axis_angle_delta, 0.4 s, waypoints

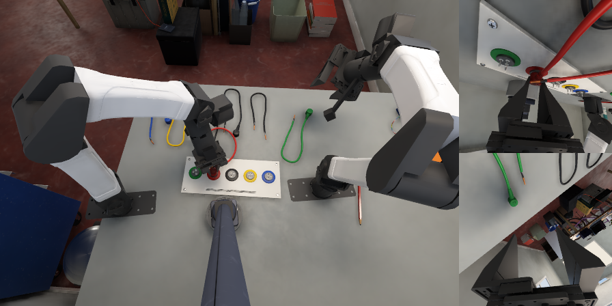R 321 -325 135, 61 14 -78, 32 85 41, 75. L 134 26 29, -57 -21 -79, 34 -94 0, 21. Camera -99 -5 624, 43 -4 -90, -8 -100 0

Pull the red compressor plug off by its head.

left position: 0.0 0.0 0.9; rotation: 0.78 -0.42 -0.47 1.5; gripper: 1.1
